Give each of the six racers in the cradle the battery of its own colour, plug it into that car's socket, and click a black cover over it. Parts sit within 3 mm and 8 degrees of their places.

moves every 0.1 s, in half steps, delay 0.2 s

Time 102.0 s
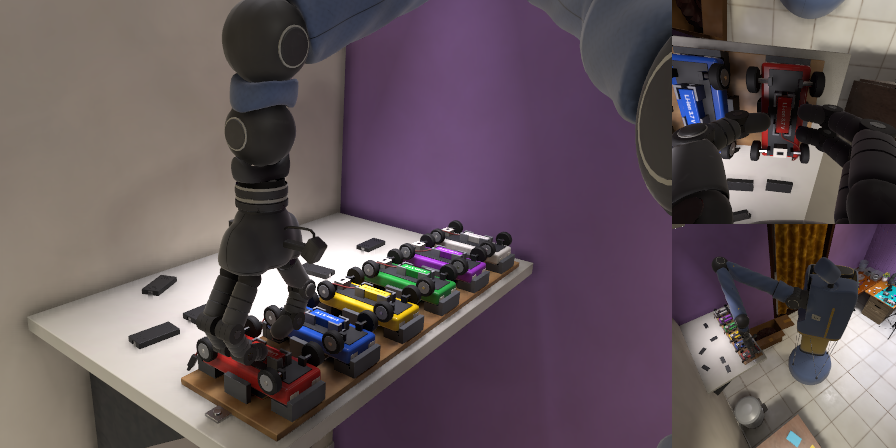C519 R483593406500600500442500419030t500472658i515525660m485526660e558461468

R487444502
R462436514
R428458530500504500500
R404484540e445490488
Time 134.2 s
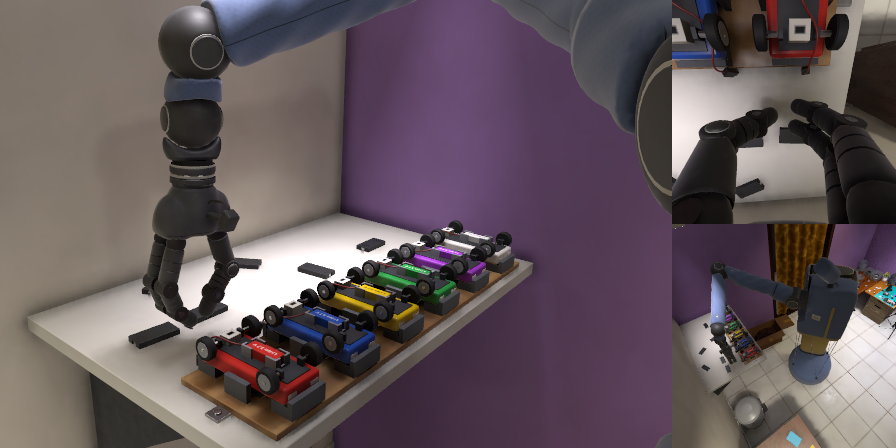C519 R455594435499600499437498422014t500480677i515518678m485517678e550464468

hold
hold
hold
hold
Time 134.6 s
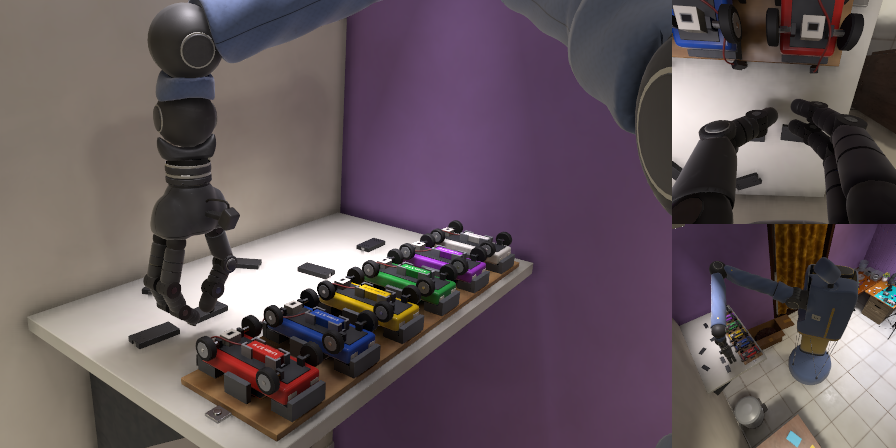C519 R454594435500600500439500421014t500480677i515518678m485517678e548463468

R491498483t500493500i500508500m500509500
R479498466
R467496450m500507500
R461496442t500497500i500503500
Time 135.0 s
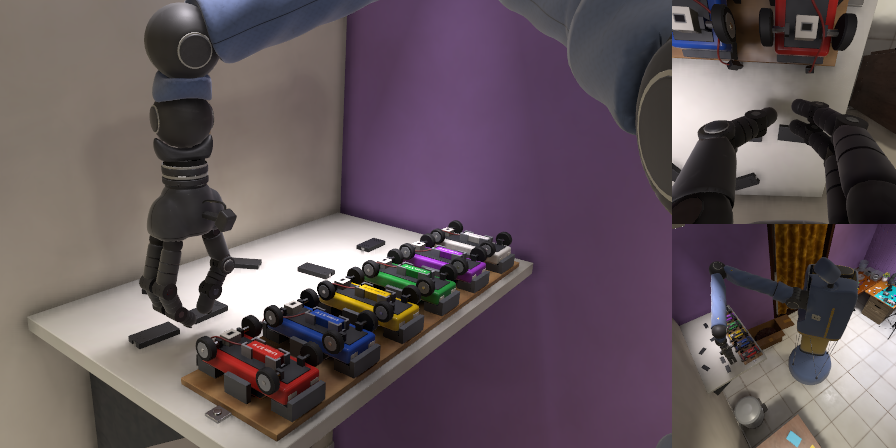C519 R451594431500600500439500421027t500475677i515524678m485524678e544462466

R459496442500498500500
R462496445
R470496455
R480496469
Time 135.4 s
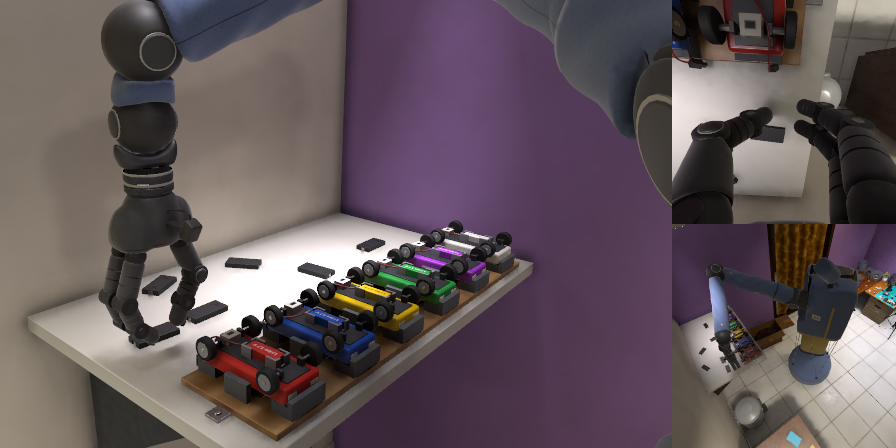C519 R443594419501600501439501421030t500473677i515526678m485525678e530457460

R490496484
R498496493
hold
hold
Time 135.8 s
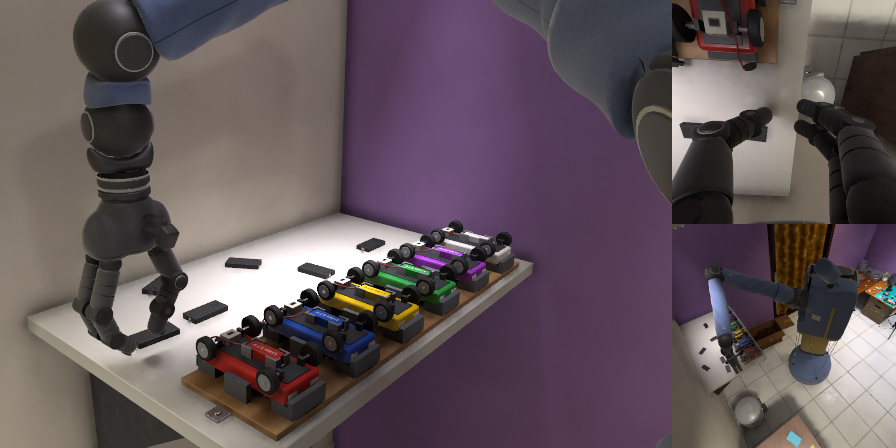C519 R440593417500600501439501421030t500473677i515526678m485525678e526455458

hold
R502498499
hold
R504498501
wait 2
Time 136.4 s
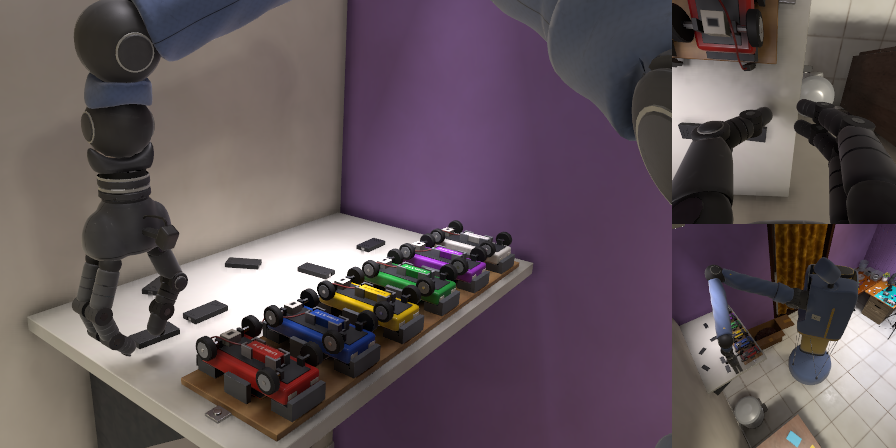C519 R440594417500600500439500421030t500473677i515526678m485525678e526455458

hold
R513500504494508500500t500506500i500495500m500495500
R524504511487516500500
R532508518481522500500i500495500m500495500
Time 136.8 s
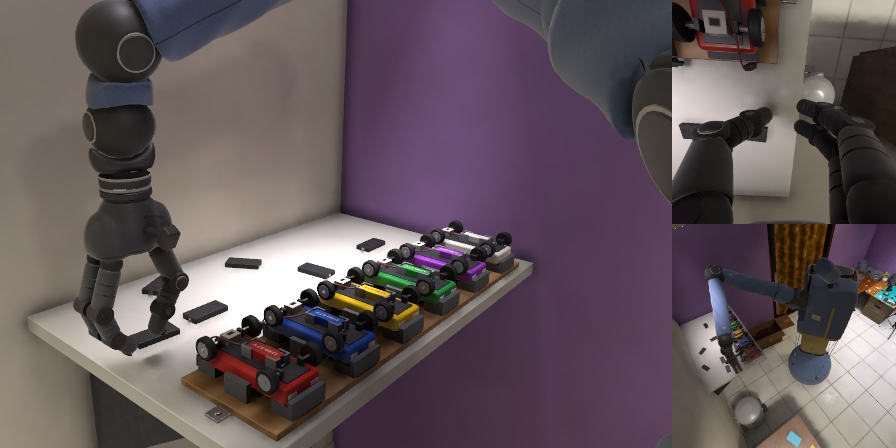C519 R441594417500600499438499422028t500474677i515525678m485525678e529457460

R534508519477524499500t500502499i500498499m500499499
R533508516479524500500t500508497i500494498m500494498
R531508516482522499500t500504499i500498499m500498499e571598542
R528508513484518497500t500509497i500493498m500493498
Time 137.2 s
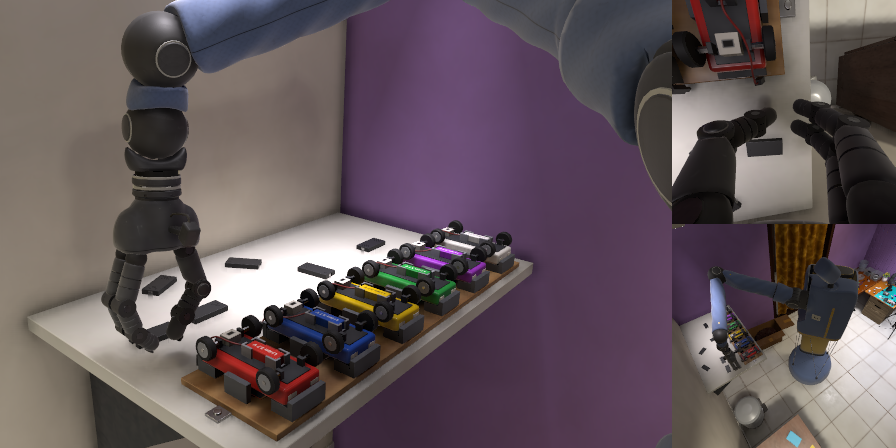C519 R448596421498599484426488434017t500480676i515520677m485520677e545473470

R524508509485514495500t500512495i500490497m500490497e544562522
R520504508487512496500t500497501i500503501m500503501e531522509
R520506508489512497500t500492503i500504502m500505502e526504504
R525512499492510498500
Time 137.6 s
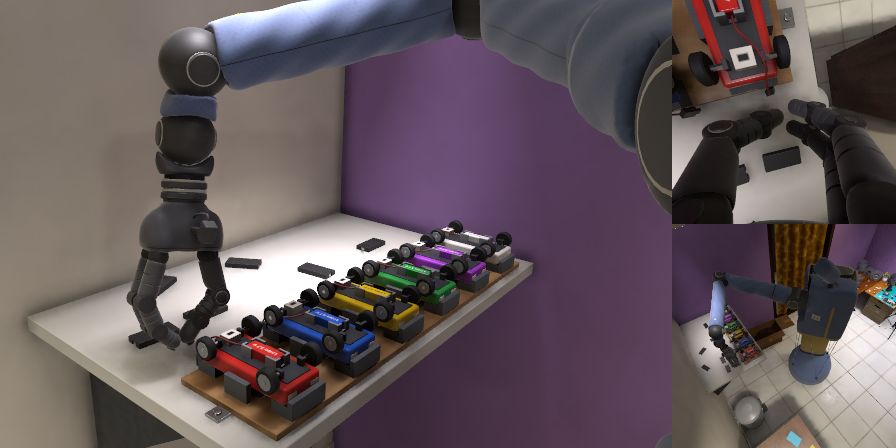C519 R453599423498596471418482446004t500488673i515514676m485514676e556486475

R530518492496506499500t500495502
R525514487498502499500
R519508487
R511502491
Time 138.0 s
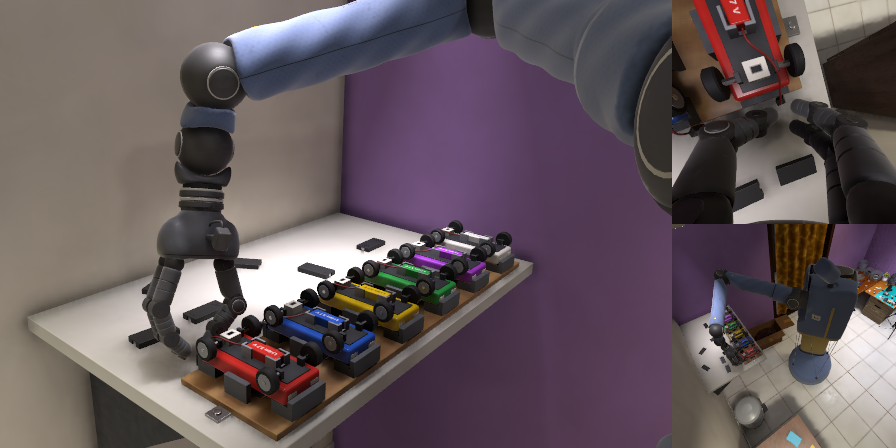C519 R458602422498595468415481450015t500480676i515518678m485518678e560485475

hold
hold
Rt500499501
R504498493500502500500t500504501i500496501m500496501
R503498490
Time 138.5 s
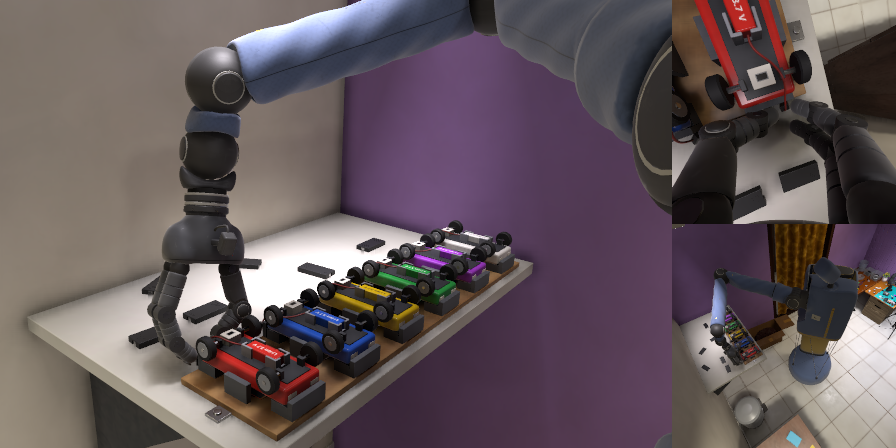C519 R458603422498595468416481450014t500482676i515518678m485519678e561484475

Rt500505500i500495500m500496500
Rt500505500i500494500m500494500
R504496495t500501500i500498500m500494500
R503494497t500499500i500499499
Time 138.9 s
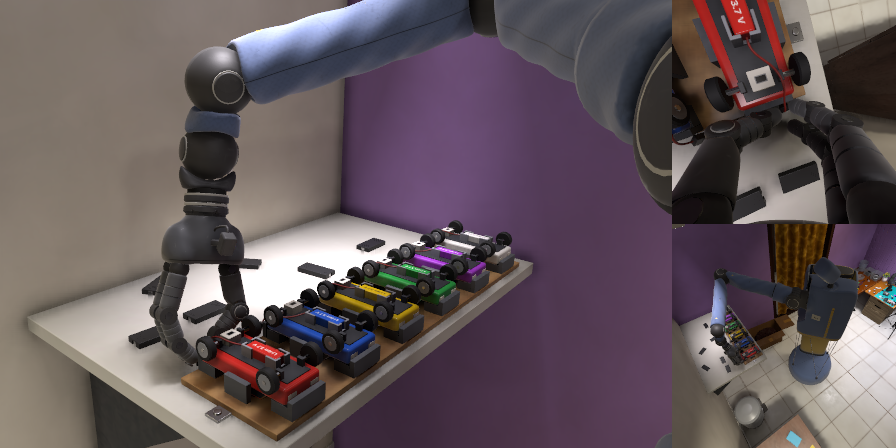C519 R458602421498595468416481450004t500487677i515515679m485513678e561485475

R501488496t500501500i500496499
R501484498t500508497i500491497m500495498
R501486498t500516493i500486495m500491495
Ri500486494m500491495
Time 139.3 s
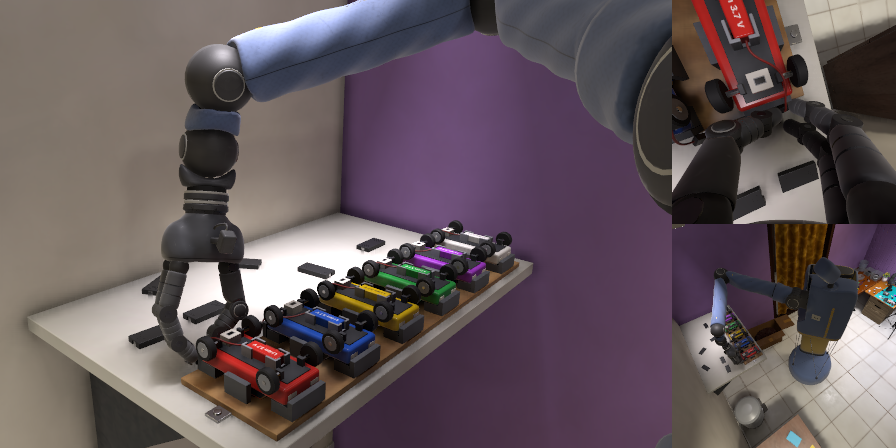C519 R458601421498595468415481450002t500487677i515514679m485509678e561484475

Rt500507497i500490496m500498499
Ri500489496
hold
hold
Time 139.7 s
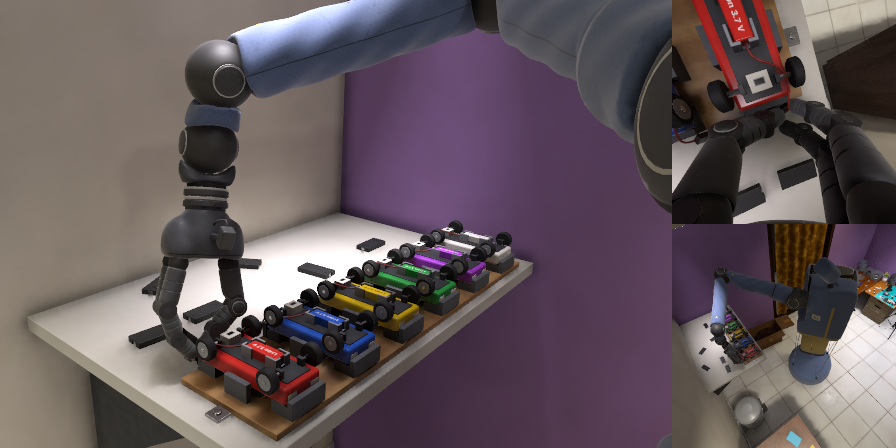C519 R458600421498595468415481450000t500490676i515515679m485504676e561483475

hold
R501496498
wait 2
R501498496506502502500
R501498496510504501500t500504498i500491496m500502500
R501498496512504502500t500503499i500492497m500503501
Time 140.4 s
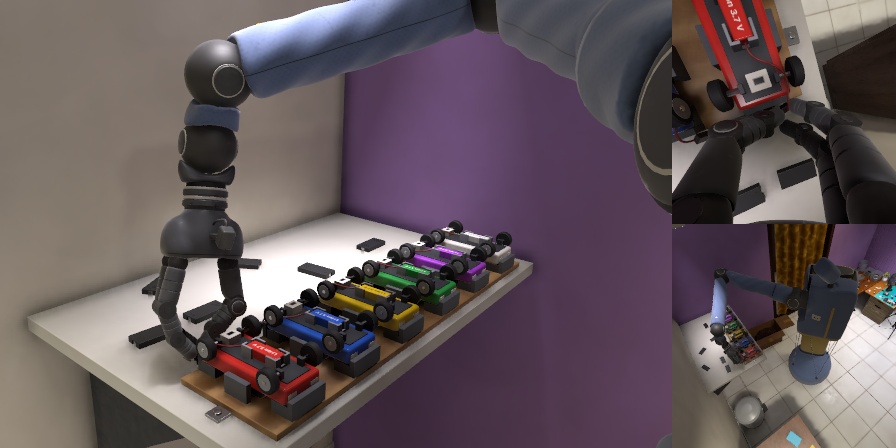C519 R458600421497595469415481451000t500490676i515515679m485505676e561483475

R501500496514504502500t500502499
R499500496514504502500m500502501
R502500494514506502500
R500500494512506502500t500503499m500501500
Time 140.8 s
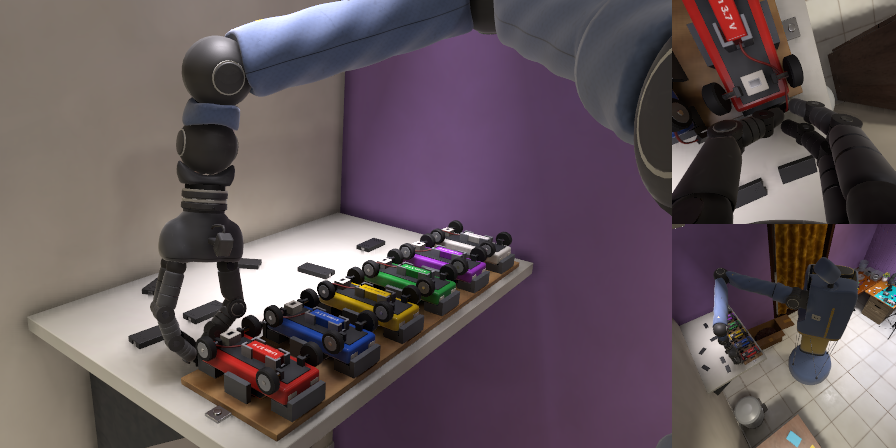C519 R458601421495598479414485452000t500488676i515515679m485507677e559484475

R499498496512504502500i500494498
R501500496512504502500m500501500
R501500496512504502500t500503499
R501504496
